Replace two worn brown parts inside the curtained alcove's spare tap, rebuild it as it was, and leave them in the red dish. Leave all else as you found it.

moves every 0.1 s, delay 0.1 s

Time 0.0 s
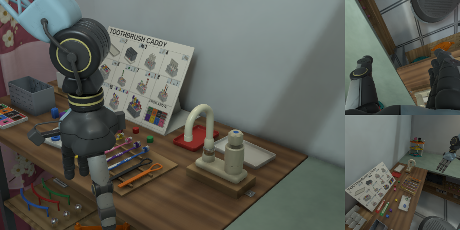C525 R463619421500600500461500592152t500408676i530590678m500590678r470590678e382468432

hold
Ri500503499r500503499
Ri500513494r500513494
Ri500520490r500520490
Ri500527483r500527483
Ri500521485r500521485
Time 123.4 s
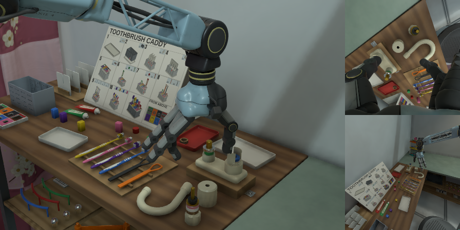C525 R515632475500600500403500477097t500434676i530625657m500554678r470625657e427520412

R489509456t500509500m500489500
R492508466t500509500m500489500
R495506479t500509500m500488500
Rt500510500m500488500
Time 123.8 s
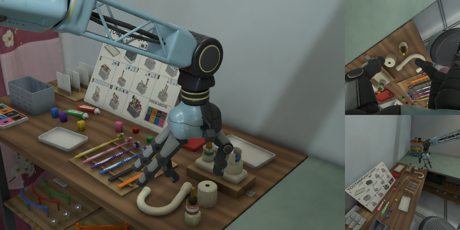C525 R512635460500600500403500477073t500444676i530625657m500541678r470625657e421520403

Rt500510500m500495500
R500500501t500510500m500495500
Rt500511500m500497500
Rt500512500
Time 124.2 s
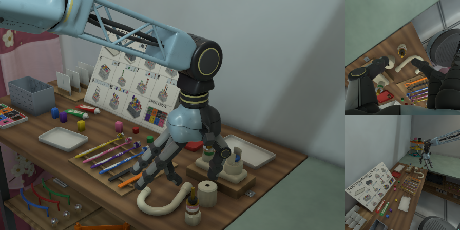C525 R511635460500600500403500477055t500455676i530625657m500533678r470625657e421520403

Rt500508500m500499500
Rt500503500i500498502m500493499r500499501
Ri500499500m500499500r500499500
R500503500t500503500i500500499m500501500
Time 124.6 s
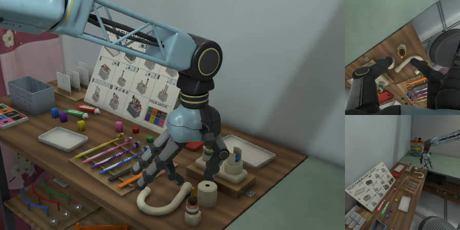C525 R511635460500600500403500477044t500462676i530624658m500529678r470624657e421520403

R500512500t500504499i500501500m500498499
R500521500t500501500i500502499m500502500r500503497
R500527501500501500500t500503500e507516497
R500527501t500504499i500498502m500496499r500505496
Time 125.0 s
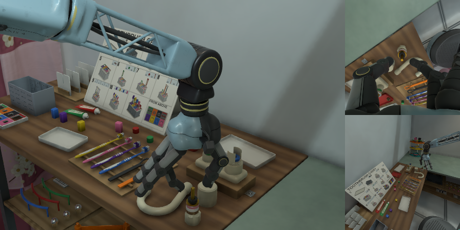C525 R512642460500600500403500477043t500464676i530626656m500530677r470620661e423524403

R500523500t500509498i500495505m500486497r500501499
R500517500t500500501i500496503m500502501r500501499
R499514500t500499501i500501499m500506502r500505496
R499514500i500505496r500505496
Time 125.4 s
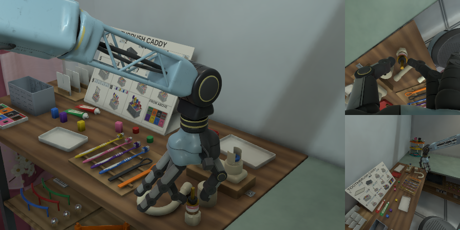C525 R512650460500600500403500478037t500468676i530619662m500528678r470619662e426528403

R500514501i500503497
R500512501t500499500i500503497r500503497
R500507500
hold
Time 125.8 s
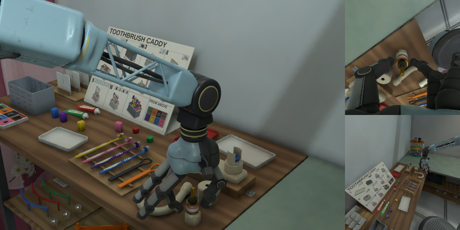C525 R511655460500600500403500478041t500467676i530624658m500531678r470624658e427531403

hold
Rt500501500m500499500
Rt500504500m500495500
Rt500505500
Rt500505500m500495500
Rt500505500m500495500
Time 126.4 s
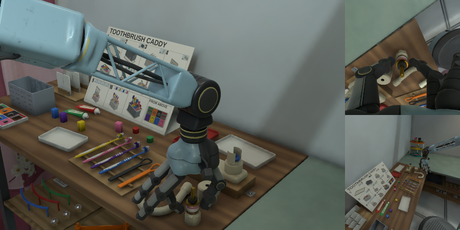C525 R511655460500600500403500478033t500470676i530624657m500527678r470624657e427531403

Rt500505500m500495500
Rt500505500m500495500
Rt500501500m500497499
Rt500508497i500496503m500486495r500496503
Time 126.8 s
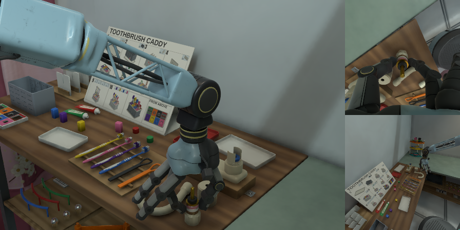C525 R511655460500600500403500478026t500474676i530624657m500523679r470624657e427531403

Rt500515494i500493506m500476489r500493506
Rt500519493i500492506m500471487r500492506
Rt500518493i500492506m500472488r500492506
Rt500518493i500492506m500472488r500492506
Ri500492505r500492505
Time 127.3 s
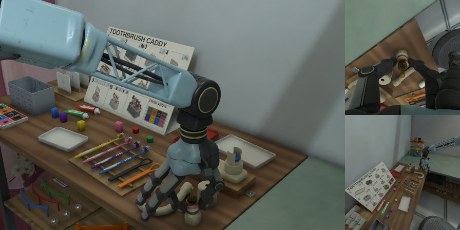C525 R511655460500600500403500478023t500475675i530615665m500521677r470615665e427531403

Ri500492505r500492505
Ri500492505r500492505
R500495500i500492505r500492505
R500489500i500492505r500492505
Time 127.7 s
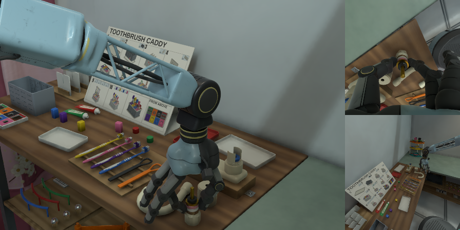C525 R511655460500600500403500478023t500475675i530605671m500522677r470605671e427531403

R502483504500503500500i500492504r500492504
R506481509500506500500
R512479517500512500500
R518478523500517500500i500498501r500498501
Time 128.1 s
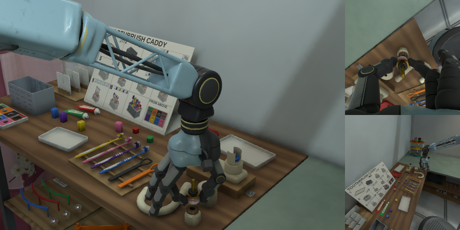C525 R513649462500600500401500483023t500475675i530596676m500522677r470596676e427527406

R521478528500521500500
R523480530500523500500
R522482530500525500500
R522483529500525499500
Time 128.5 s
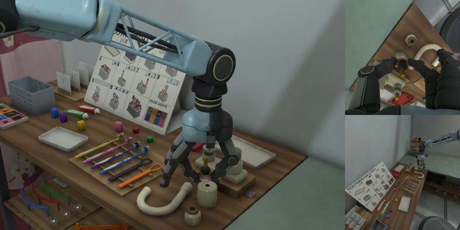C525 R522640473500600500401500514023t500475675i530595676m500522677r470595676e433525418

R522484529500525499500
R523484530500525499500
R524487532500523500500
R524489533500521500500
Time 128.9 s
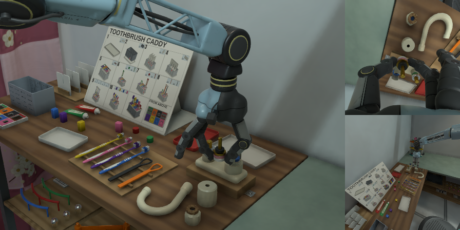C525 R532634485500600500413500549023t500475675i530595676m500522677r470595676e438525432

R521494527500516500500
R516500520500512499500
R509503511500507499500
hold
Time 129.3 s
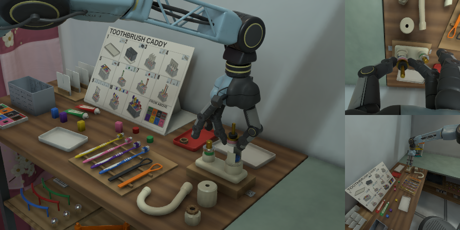C525 R540632495499600500425499566023t500475675i530595676m500522677r470595676e443529442

hold
hold
R500506500499499500500
R501512500499499501500
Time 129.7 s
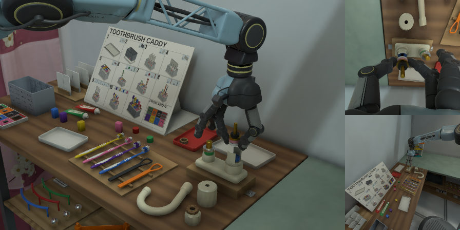C525 R540633496500600500426500567023t500475675i530595676m500522677r470595676e443530442

R501514500
R500511499
R499508499
R499508500
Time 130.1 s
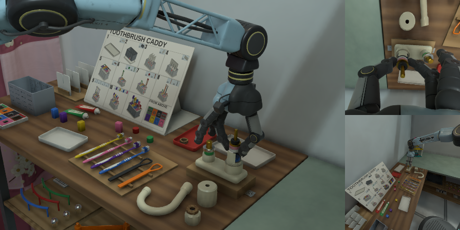C525 R540638496499600499425500567023t500475675i530595676m500522677r470595676e444533443

R500510500
R500512499
R500507499
hold
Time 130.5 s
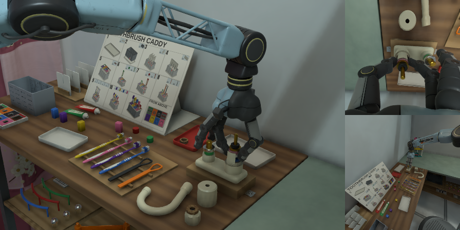C525 R540642496499600499425500566023t500475675i530595676m500522678r470595676e445535443

hold
Rt500514496m500478492
Rt500505499m500492498
Rt500499500m500499500
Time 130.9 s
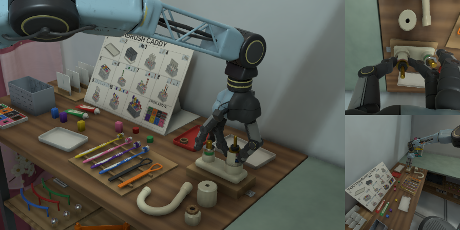C525 R540642496499600499425500567023t500475675i530595676m500522678r470595676e445534443

Rm500500499
Rt500499499m500500499
Rm500500499
Rt500497500m500502500
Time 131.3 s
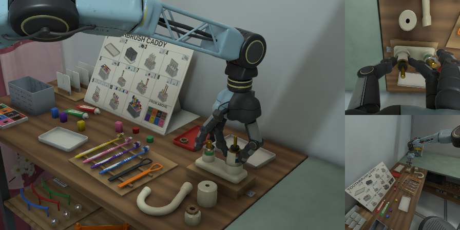C525 R540642496499600499425500567028t500474675i530595676m500525678r470595676e445534443

Rt500492501i500510495m500507500r500510495
Rt500491501i500517491m500509500r500517491
Rt500494500i500520488m500506500r500517490
Ri500516489r500516489
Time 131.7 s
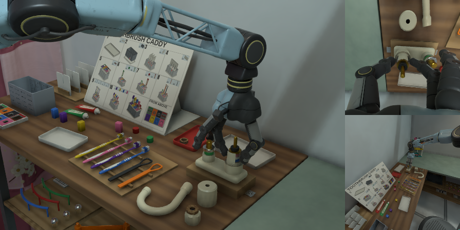C525 R540642496499600499425500567041t500467676i530607670m500532678r470607670e445534443

Rt500499500i500512490r500513490
Ri500509493r500510492
Ri500506495r500506495
hold
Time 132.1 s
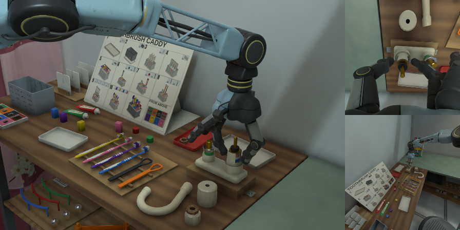C525 R540642496499600499425500567044t500465676i530623658m500533678r470622659e445534443

hold
R500492500r500501499
R500483500
R500474500
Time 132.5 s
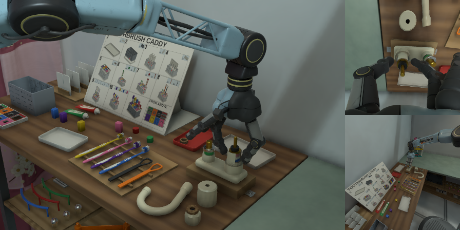C525 R540639496499600499425500567044t500465676i530624657m500533678r470624657e445533443

R499471500
R500473500
R500480501500500501500
R500489501
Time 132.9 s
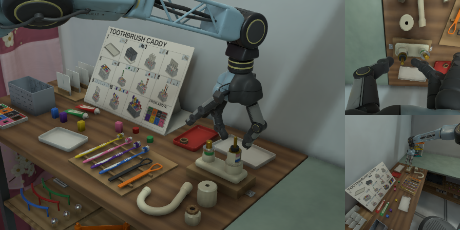C525 R540628496499600500425499567044t500465676i530624657m500533678r470625657e443528443

hold
hold
hold
hold
Rt500492503m500508502
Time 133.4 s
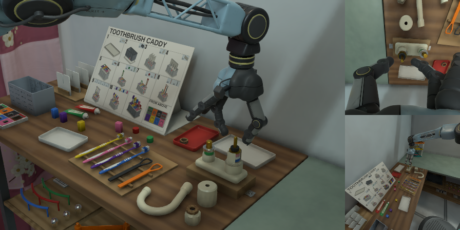C525 R540627496498600499425499567044t500465676i530624657m500533678r470625657e443528443

Rt500473506m500527505
Rt500455504m500545503
Rt500452497m500546497
Rm500532495
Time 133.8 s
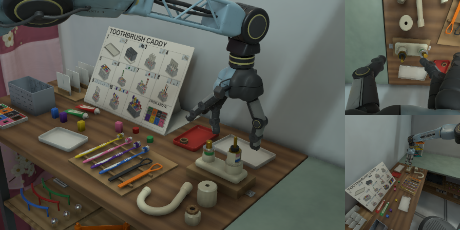C525 R540627496498600499425499567125t500426681i530624657m500575682r470625657e443528443

Rt500481495
Rt500491497
Rt500496499
R499500498t500500499m500498500
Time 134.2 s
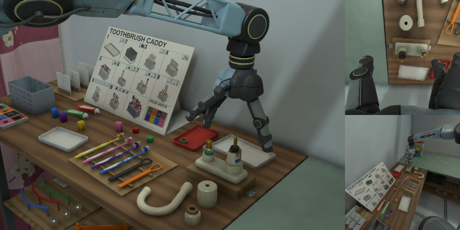C525 R540627496498600499425499567152t500408676i530624657m500591678r470625657e443528443

R494500492500495500500t500505500m500494500
R487501483500488500500t500508500m500492500
R479508473500480500500t500509499m500491499
R473516466500473500500t500510499m500490499
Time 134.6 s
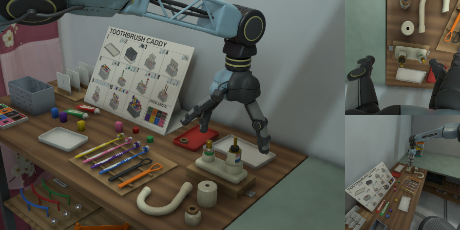C525 R535629490499600499416499554142t500416677i530624657m500582679r470625657e440525436

R472521464501468500500t500509499m500490499
R473521465501465500500t500508500m500490500
R474522467500465501500t500506500m500490500
R474524467500465501500t500506500m500489500e486510460
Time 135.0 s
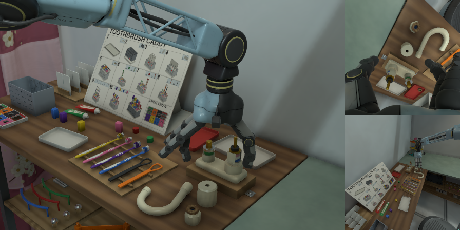C525 R524638475500600499400500509119t500426676i530624657m500569678r470625657e433525419

R474524467500467501500t500507500m500489500
R474524466501471500500t500508499m500489500
R478520473501478500500t500508499m500489500
R484515481500485501500t500508500m500488500
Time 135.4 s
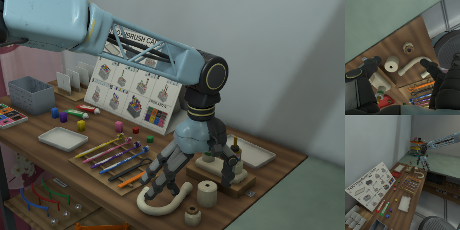C525 R513647463500600500406500467097t500434676i530624657m500555678r470625657e426528404

R492508490t500508500m500488495
Rt500509500m500488490
R500500500500500500500t500510500m500489486
R500499500t500510500m500491487
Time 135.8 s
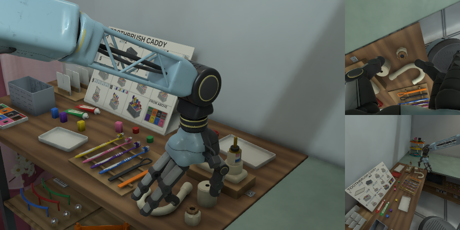C525 R511649460500600500408499461071t500444676i530624657m500538668r470625657e425529402

Rt500509498m500491492
Rt500510493m500490497
Rt500511487m500497499
Rt500511484m500496499
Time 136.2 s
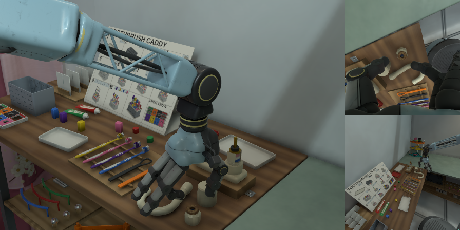C525 R511649460500600500408499461048t500457670i530624657m500528660r470625657e425529402

Rt500510489m500497500
Rt500509494
Rt500507498
Rt500501502m500499500
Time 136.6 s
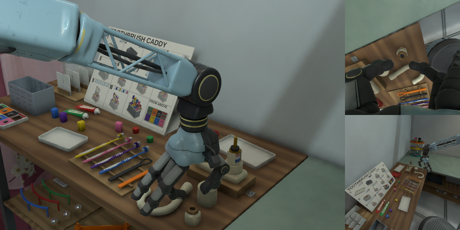C525 R511649460500600500408499461033t500469657i530624657m500525660r470625657e425529402

Rt500497502i500497502m500494497r500497502
R500502500t500503500i500500499m500501500r500501500
R500509500i500501499m500502500r500501499
R500516500m500503501
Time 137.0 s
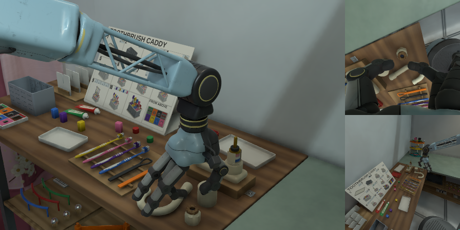C525 R511650460500600500408499461031t500470658i530623657m500524659r470624657e426530402

R500519500
R500517499
R499514500
R499510500
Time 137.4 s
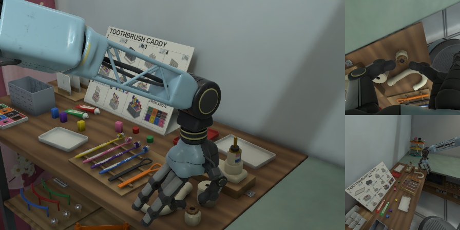C525 R511657460499600500408499461030t500472658i530625657m500525660r470624657e427533402

R500506501
hold
R500500500
hold
hold
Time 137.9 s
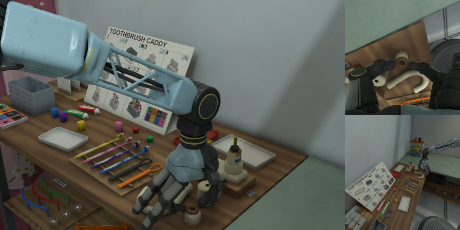C525 R511659460500600500408499461030t500472658i530624657m500525660r470624657e428534402

hold
Rt500504500m500496500
hold
Rt500504500m500496500
Rt500504500m500496500
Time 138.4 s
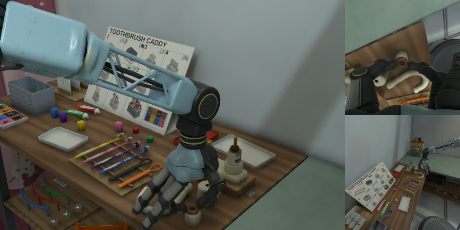C525 R511659460500600500408499461023t500475658i530624657m500522660r470624657e428534402

Rm500496500
Rt500499500m500499500
Rt500502498i500497503m500494497r500497503
Rt500506496i500493506m500489494r500493506
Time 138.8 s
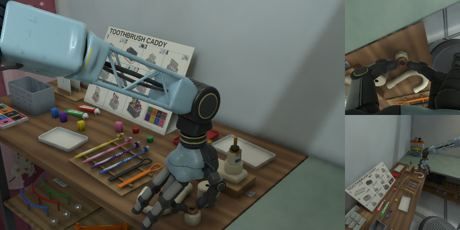C525 R511659460500600500408499461021t500476658i530624657m500521660r470624657e428534402

Rt500508495i500493506m500486493r500493506
Ri500492506m500487493r500492506
Rt500509495i500492506m500485493r500492506
Rt500509496i500492506r500492506
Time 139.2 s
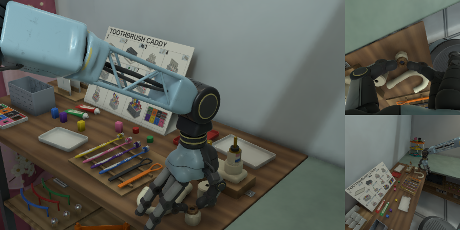C525 R511659460500600500408499461021t500476658i530615665m500520660r470615665e428534402

Ri500492505r500492505
Ri500492505r500492505
Ri500492505r500492505
R500494500i500492505r500492505
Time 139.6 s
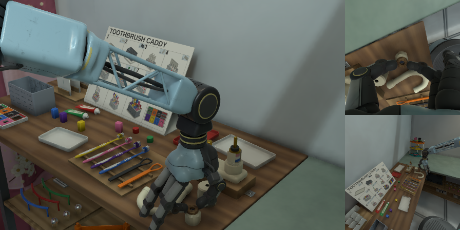C525 R511659460500600500408500461021t500476658i530605671m500520660r470605671e428534402

R500486501
R495480510
R489478523
R486481538500500501500
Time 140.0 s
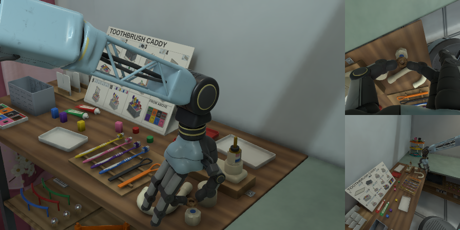C525 R509652464500600500408500461021t500476658i530599675m500520660r470599675e426529403

R485485547500500502500
R486491552499500502500
R488493555499500502500e515498529
R491495557499499502500
